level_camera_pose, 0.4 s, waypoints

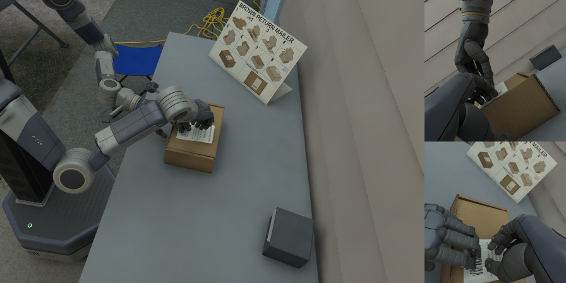R 47 736 650, 1 100 7, 60 -6 80, 12, tips 15 33 124, 21 60 125, 4 60 125, -13 61 122, -27 63 109. L -13 787 656, 68 69 -25, -67 72 19, 66, tips 15 -7 124, 21 -87 125, 4 -87 125, -12 -87 122, -27 -90 109. Base. Camera 1663, 12 77 62, 99 -15 0
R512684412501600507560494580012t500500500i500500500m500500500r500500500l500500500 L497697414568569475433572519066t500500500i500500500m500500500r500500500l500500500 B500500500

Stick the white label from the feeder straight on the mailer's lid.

R512687412500600507560494580012 L497698414566570475432571519050m500515497
